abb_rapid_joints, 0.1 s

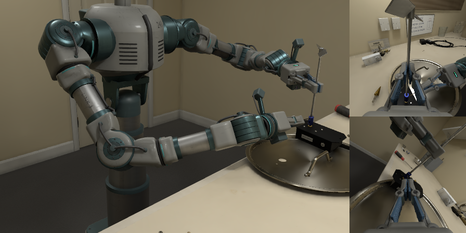R joints 45 2 -50 79 -87 38 -96, 515 230 80, 11 99 -9, 77 -3 63, 1. L joints 10 70 -10 127 -139 20 26, 531 280 174, 87 -47 -14, -48 -87 -9, 3. Torso joints 336. Base. Camera 964 -669 414, -69 65 -33, 68 73 2
T_ROB_R: MoveAbsJ [45.2,1.7,-49.9,79.3,-87.2,38.3,-96.0], vmax, fine, tool0;
T_ROB_R: g_MoveTo 0.7;
T_ROB_L: MoveAbsJ [9.7,70.4,-10.2,127.5,-138.9,20.4,25.9], vmax, fine, tool0;
T_ROB_L: g_MoveTo 3.4;
Set_torso [335.6];
Set_base [0.0,0.0,0.0];

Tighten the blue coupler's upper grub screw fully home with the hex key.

T_ROB_R: MoveAbsJ [44.8,1.3,-49.5,79.2,-87.1,38.2,-116.6], vmax, fine, tool0;
T_ROB_R: g_MoveTo 0.0;
T_ROB_L: MoveAbsJ [9.6,70.3,-10.2,127.5,-139.0,20.3,25.9], vmax, fine, tool0;
T_ROB_L: g_MoveTo 0.0;
